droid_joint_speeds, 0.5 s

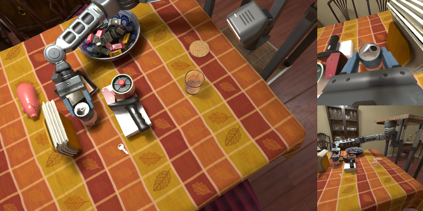R joints 47 77 -87 60 139 -66 98, 1000 -28 109, 19 87 -45, 98 -21 0, 65. Torso joints 217. Camera 922 409 921, -18 -31 -93, -79 62 -5

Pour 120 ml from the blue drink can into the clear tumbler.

[0.00, 0.00, 0.00, 0.00, 0.00, 0.00, 0.00, 0.20, 0.000]
